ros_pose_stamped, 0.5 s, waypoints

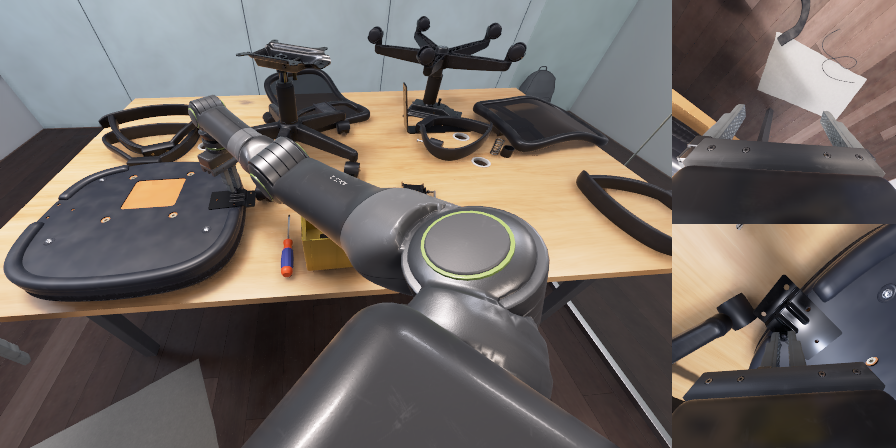R 725 -342 99, 0 0 -100, -13 99 0, 11. L 641 234 67, 0 0 -100, 0 100 0, 110. Camera 110 -62 587, 44 -53 -73, -76 -65 0
right_pose: {position: {x: 0.7251, y: -0.3421, z: 0.0987}, orientation: {x: -0.064, y: 0.998, z: 0.000, w: 0.002}}
right_gripper: {position: 0.0108}
left_pose: {position: {x: 0.6407, y: 0.2344, z: 0.0667}, orientation: {x: 0.000, y: -1.000, z: -0.001, w: 0.001}}
left_gripper: {position: 0.1100}

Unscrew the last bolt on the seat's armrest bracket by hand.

right_pose: {position: {x: 0.7236, y: -0.3423, z: 0.0982}, orientation: {x: -0.612, y: 0.790, z: 0.000, w: 0.002}}
right_gripper: {position: 0.0001}
left_pose: {position: {x: 0.6408, y: 0.2343, z: 0.0666}, orientation: {x: 0.000, y: -1.000, z: -0.001, w: 0.001}}
